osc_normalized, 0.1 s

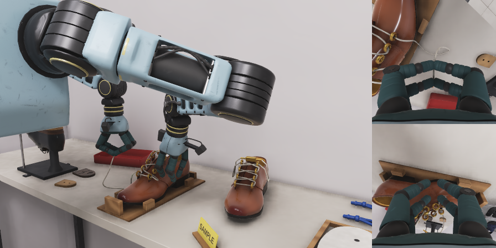R 430 -104 89, 13 29 -95, -97 -15 -18, 11, tips 19 -14 131, 19 14 131, -19 14 131, -19 -14 131. L 398 93 113, 0 0 -100, -52 85 0, 0, tips 19 5 108, 19 -5 109, -19 -6 108, -19 5 108. Base. Camera -231 -683 396, 77 61 -18, 62 -79 -2

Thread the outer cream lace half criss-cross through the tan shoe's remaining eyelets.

[0.000, 0.000, 0.000, 0.000, 0.000, 0.000, 0.79, 0.000, 0.000, 0.000, 0.000, 0.000, 0.000, 0.000, 0.000, 0.000, 0.000, 0.000, 0.000, 0.005, -0.025, 0.009, 0.015, -0.030, -0.274, 1.00, 0.000, 0.000, 0.000, 0.000, 0.000, 0.000, 0.000, 0.000, 0.000, 0.000, 0.000, 0.000, 0.000, 0.000, 0.000]
